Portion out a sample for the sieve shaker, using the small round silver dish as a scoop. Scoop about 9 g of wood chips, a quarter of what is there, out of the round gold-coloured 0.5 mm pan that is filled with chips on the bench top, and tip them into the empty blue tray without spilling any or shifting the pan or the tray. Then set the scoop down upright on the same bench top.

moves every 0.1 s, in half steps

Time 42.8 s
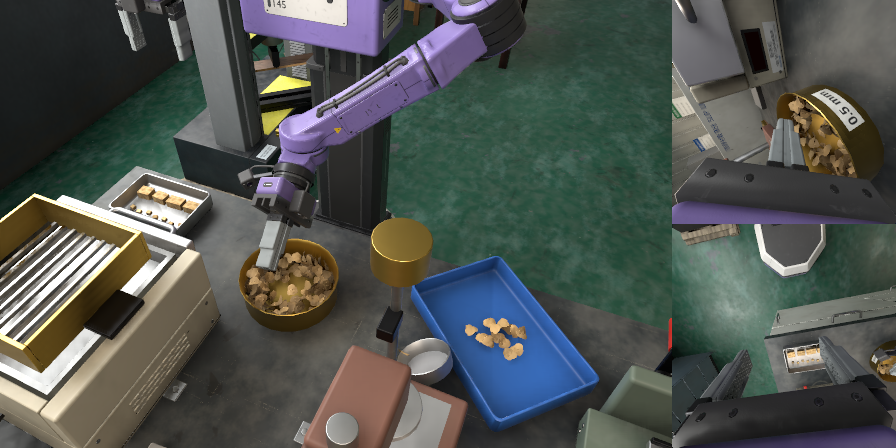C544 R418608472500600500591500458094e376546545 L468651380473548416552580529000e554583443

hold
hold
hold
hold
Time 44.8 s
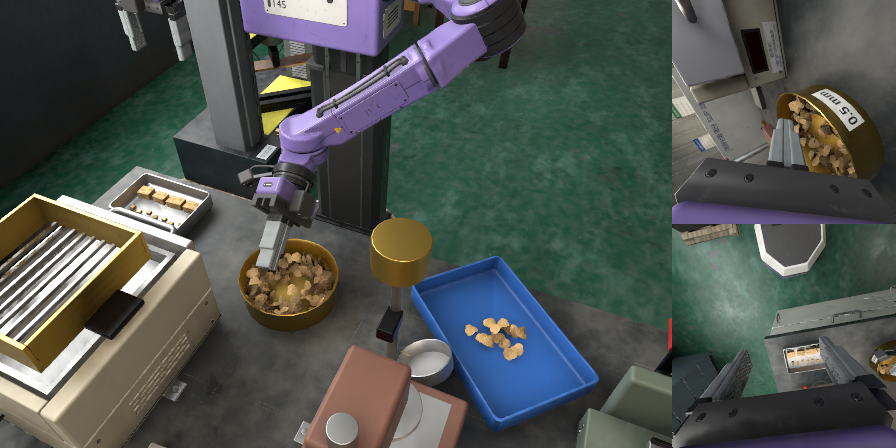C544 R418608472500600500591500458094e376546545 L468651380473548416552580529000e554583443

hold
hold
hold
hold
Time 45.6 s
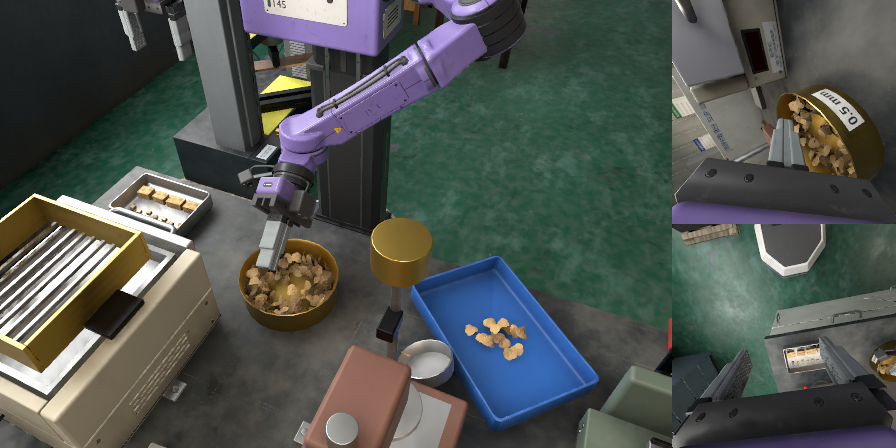C544 R418608472500600500591500458094e376546545 L468651380473548416552580529000e554583443

hold
hold
hold
hold
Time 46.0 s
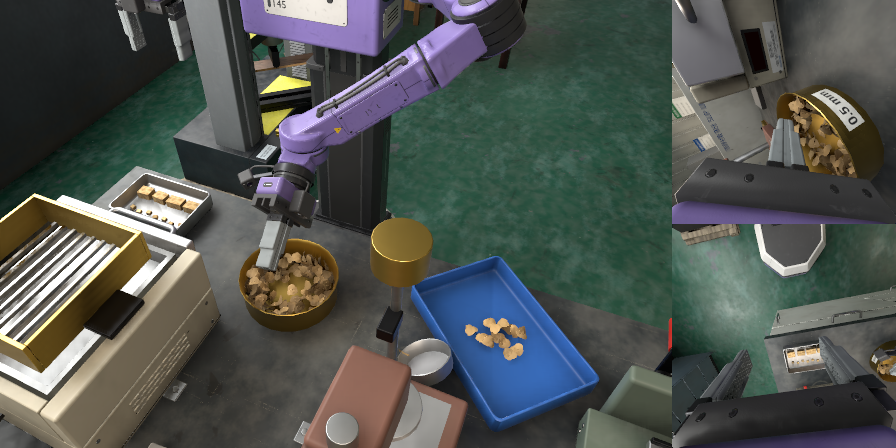C544 R418608472500600500591500458094e376546545 L468651380473548416552580529000e554583443

hold
hold
hold
hold
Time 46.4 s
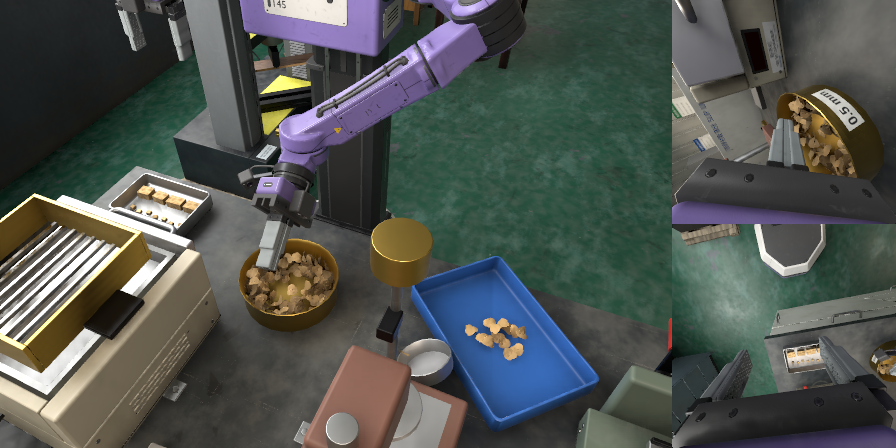C544 R418608472500600500591500458094e376546545 L468651380473548416552580529000e554583443

hold
hold
hold
hold
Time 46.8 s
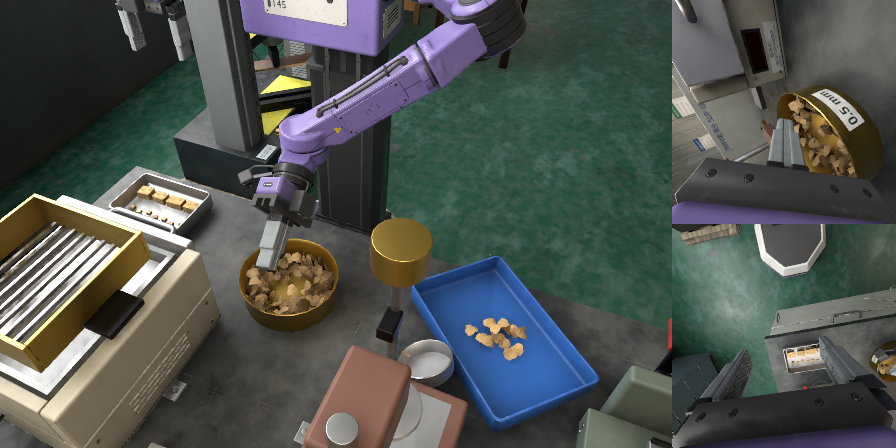C544 R418608472500600500591500458094e376546545 L468651380473548416552580529000e554583443

hold
hold
hold
hold
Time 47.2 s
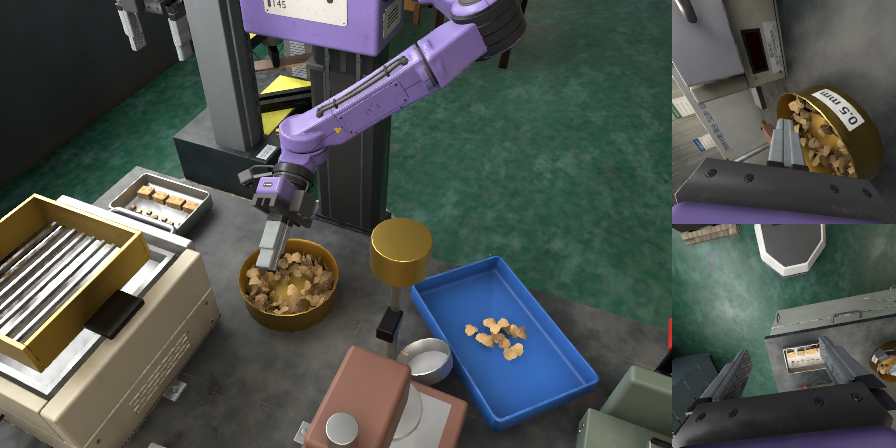C544 R418608472500600500591500458094e376546545 L468651380473548416552580529000e554583443

hold
hold
hold
hold
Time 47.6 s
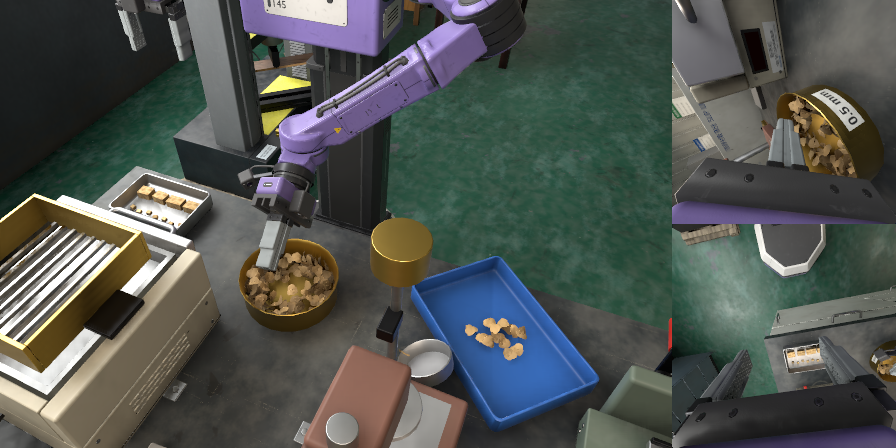C544 R418608472500600500591500458094e376546545 L468651380473548416552580529000e554583443

hold
hold
hold
hold
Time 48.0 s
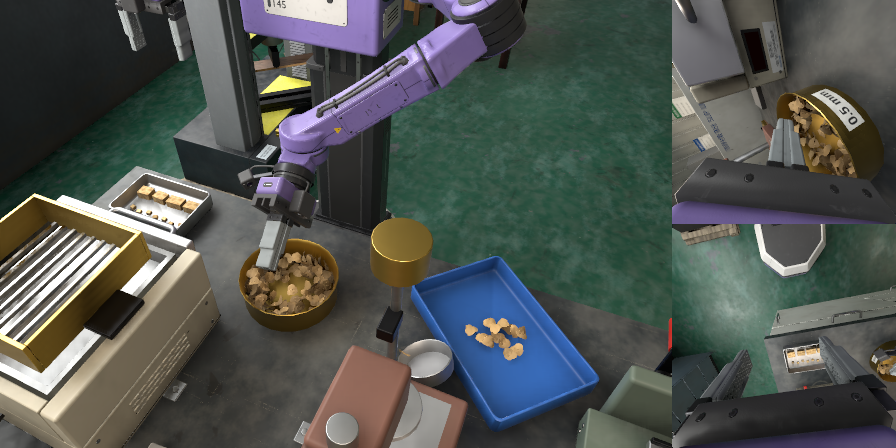C544 R418608472500600500591500458094e376546545 L468651380473548416552580529000e554583443

hold
hold
hold
hold
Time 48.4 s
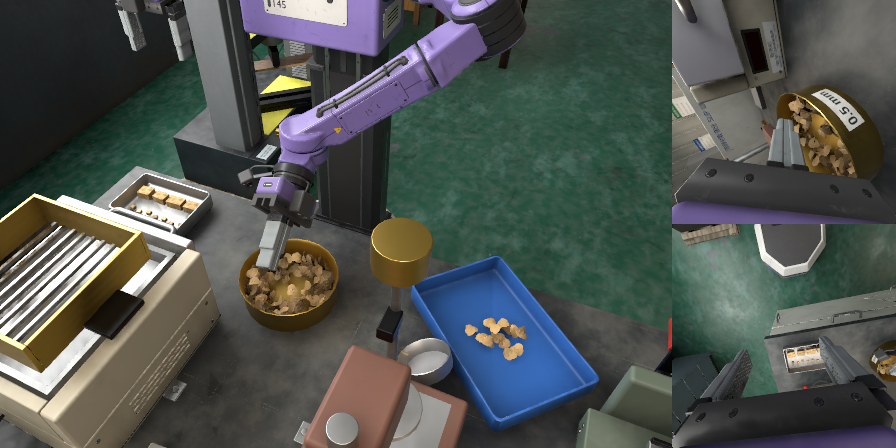C544 R418608472500600500591500458094e376546545 L468651380473548416552580529000e554583443

hold
hold
hold
hold
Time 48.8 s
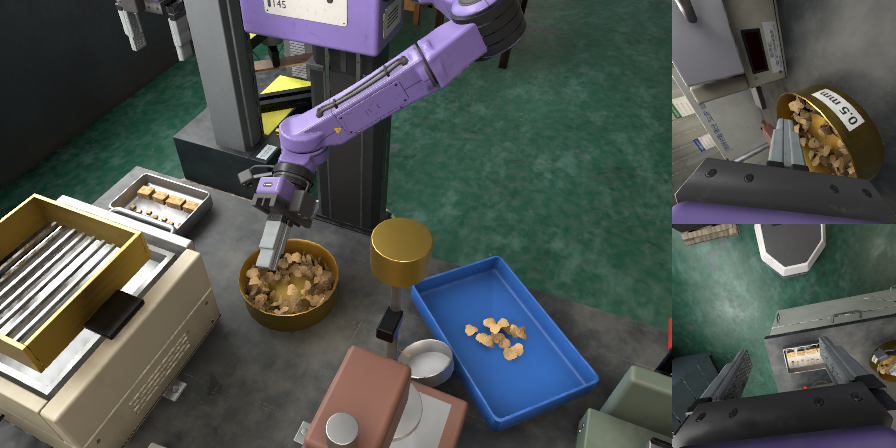C544 R418608472500600500591500458094e376546545 L468651380473548416552580529000e554583443

hold
hold
hold
hold
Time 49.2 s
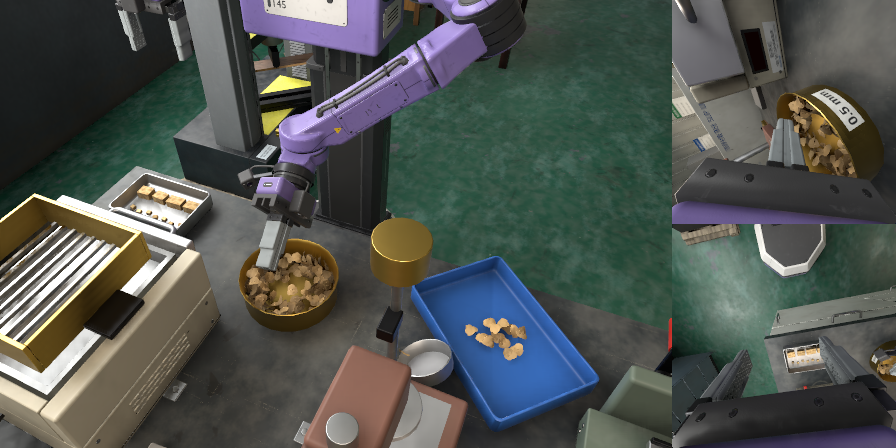C544 R418608472500600500591500458094e376546545 L468651380473548416552580529000e554583443

hold
hold
hold
hold
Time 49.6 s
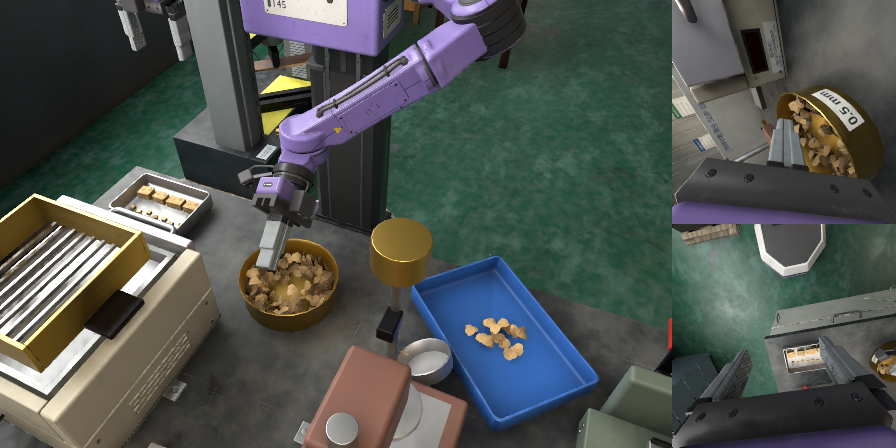C544 R418608472500600500591500458094e376546545 L468651380473548416552580529000e554583443

hold
hold
hold
hold
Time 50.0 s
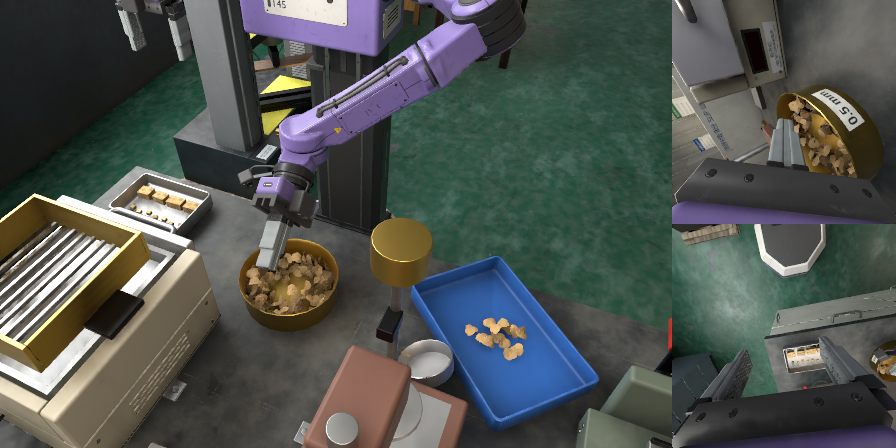C544 R418608472500600500591500458094e376546545 L468651380473548416552580529000e554583443

hold
hold
hold
hold
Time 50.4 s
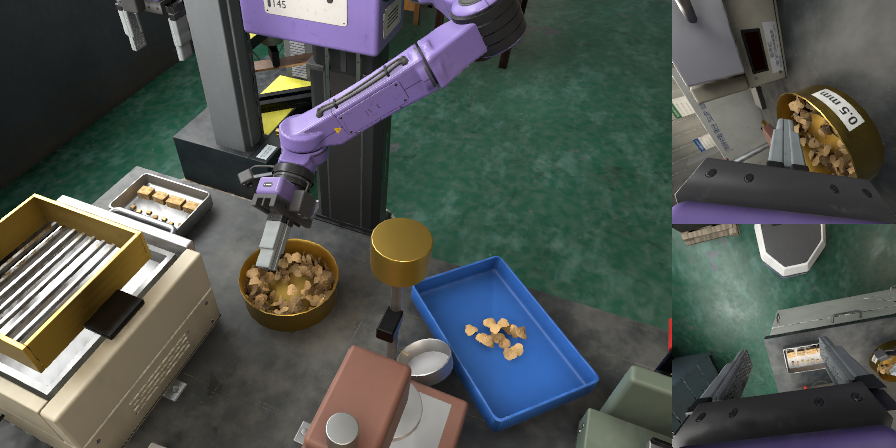C544 R418608472500600500591500458094e376546545 L468651380473548416552580529000e554583443

hold
hold
hold
hold
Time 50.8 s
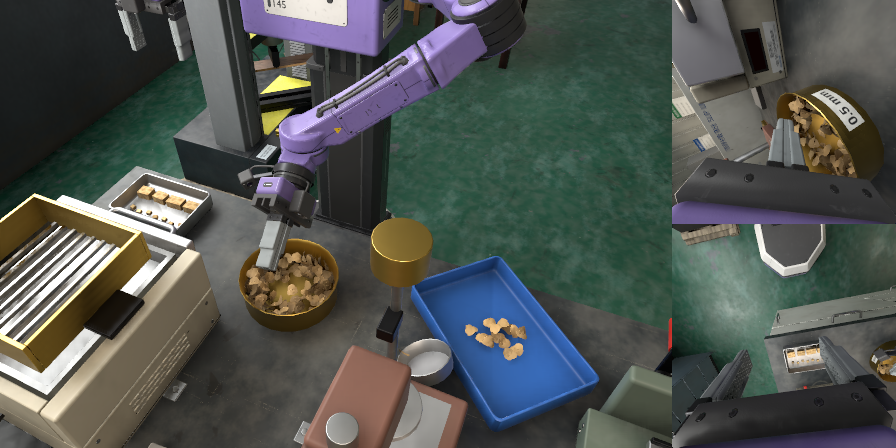C544 R418608472500600500591500458094e376546545 L468651380473548416552580529000e554583443

hold
hold
hold
hold
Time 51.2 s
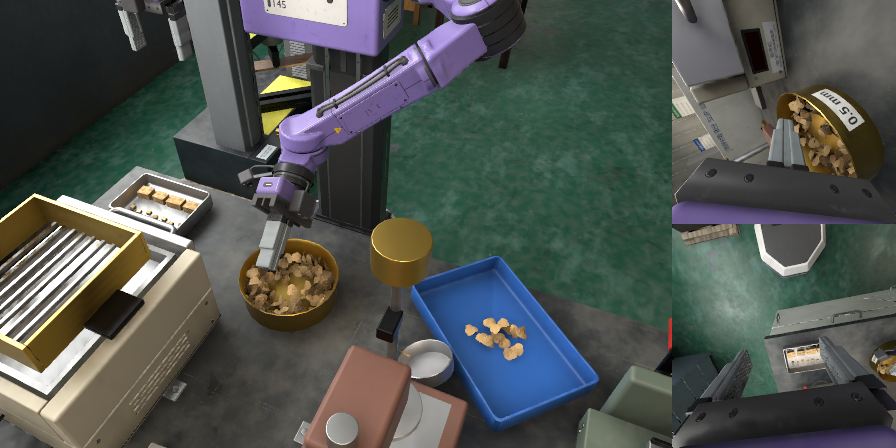C544 R418608472500600500591500458094e376546545 L468651380473548416552580529000e554583443

hold
hold
hold
hold
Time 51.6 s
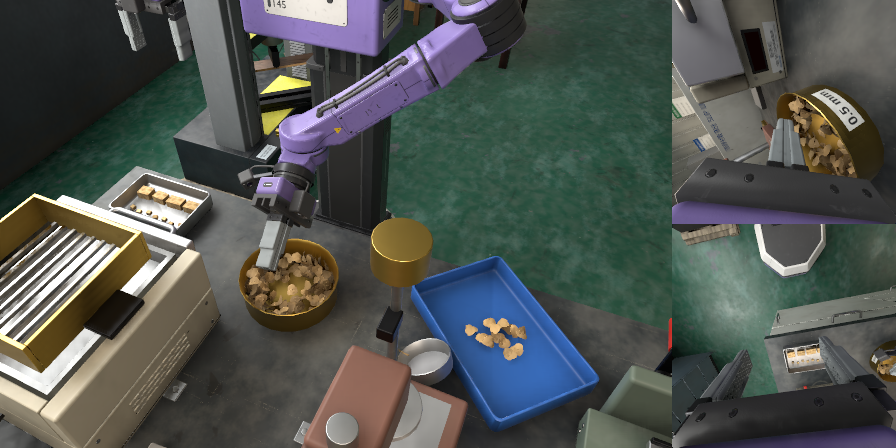C544 R418608472500600500591500458094e376546545 L468651380473548416552580529000e554583443

hold
hold
hold
hold
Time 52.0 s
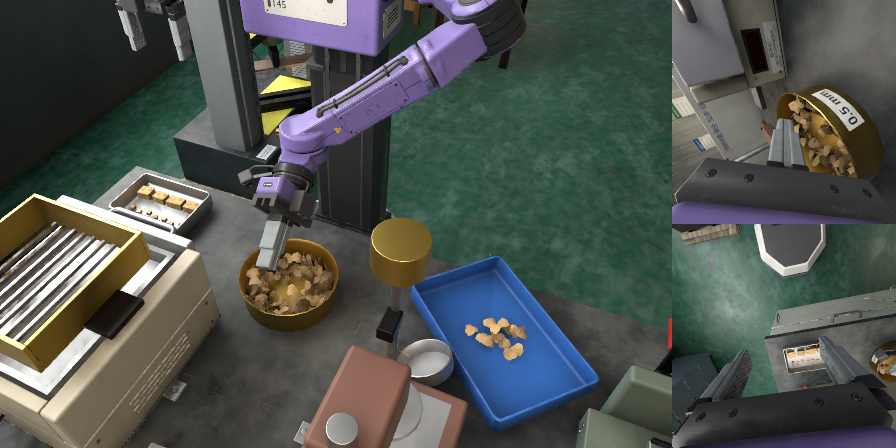C544 R418608472500600500591500458094e376546545 L468651380473548416552580529000e554583443

hold
hold
hold
hold
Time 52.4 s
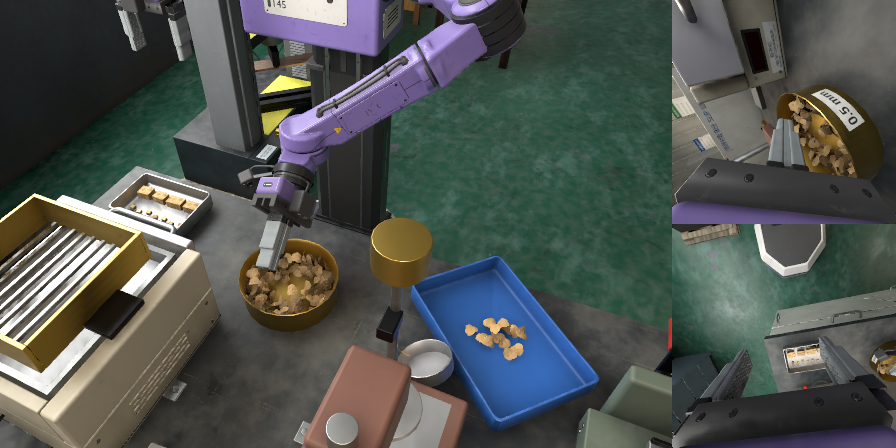C544 R418608472500600500591500458094e376546545 L468651380473548416552580529000e554583443

hold
hold
hold
hold
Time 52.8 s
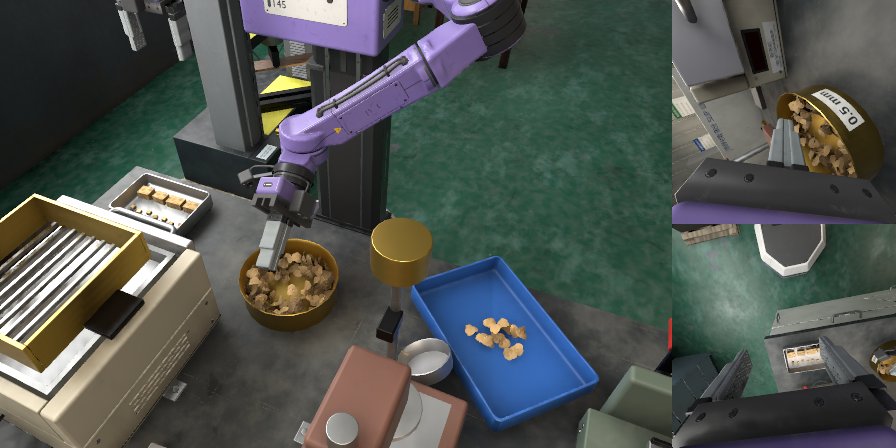C544 R418608472500600500591500458094e376546545 L468651380473548416552580529000e554583443

hold
hold
hold
hold
